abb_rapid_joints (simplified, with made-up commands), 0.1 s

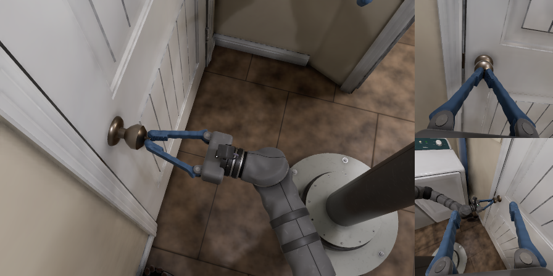R joints 68 47 -26 140 -125 96 -16, 422 -84 1250, 51 70 -50, 86 -45 25, 124. L joints 36 33 -66 102 -27 -64 -73, 677 124 936, 100 -8 0, -8 -100 -3, 4. Camera 525 363 1663, 5 -34 -94, -98 -19 1
T_ROB_R: MoveAbsJ [67.7,47.2,-25.7,139.8,-124.6,96.5,-15.8], v10, fine, tool0;
T_ROB_R: g_MoveTo 124.0;
T_ROB_L: MoveAbsJ [36.3,33.3,-66.1,102.0,-27.3,-64.5,-72.6], v10, fine, tool0;
T_ROB_L: g_MoveTo 3.9;

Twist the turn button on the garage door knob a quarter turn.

T_ROB_L: MoveAbsJ [36.4,33.5,-66.2,102.1,-27.1,-64.6,-73.0], v20, fine, tool0;
T_ROB_L: g_MoveTo 27.9;
